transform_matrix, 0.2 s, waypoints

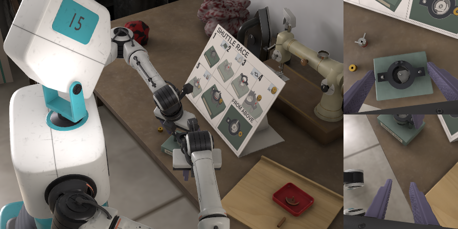R 404 10 111, 11 42 -90, 97 -26 0, 37. L 442 233 65, 32 28 -90, 65 -76 0, 111. Camera 71 -966 1189, 20 75 -63, 97 -26 0
right matrix: 0.232 0.966 0.110 0.404 0.871 -0.257 0.420 0.010 0.434 -0.002 -0.901 0.111; gripper: 0.037
left matrix: 0.683 0.654 0.324 0.442 0.592 -0.756 0.278 0.233 0.427 0.002 -0.904 0.065; gripper: 0.111

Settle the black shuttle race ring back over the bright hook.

left matrix: 0.683 0.654 0.325 0.442 0.592 -0.756 0.278 0.233 0.427 0.002 -0.904 0.065
